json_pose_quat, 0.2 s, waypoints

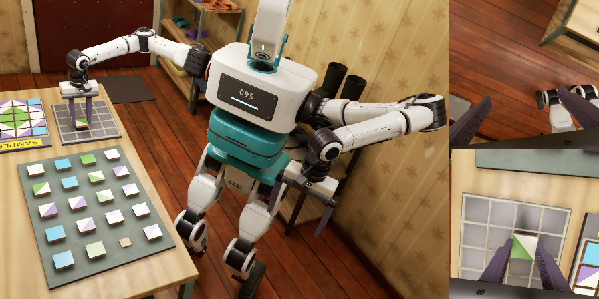R 259 -604 47, 0 0 -100, 83 -56 0, 45. L 374 303 216, 0 0 -100, 0 -100 0, 128. Base. Camera 1168 379 971, -74 -30 -60, -49 86 17
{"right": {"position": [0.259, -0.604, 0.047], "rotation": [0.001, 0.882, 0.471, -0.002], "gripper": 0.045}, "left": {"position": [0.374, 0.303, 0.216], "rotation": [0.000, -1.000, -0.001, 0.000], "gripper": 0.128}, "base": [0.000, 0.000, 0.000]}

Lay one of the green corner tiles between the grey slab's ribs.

{"right": {"position": [0.259, -0.604, 0.043], "gripper": 0.035}}
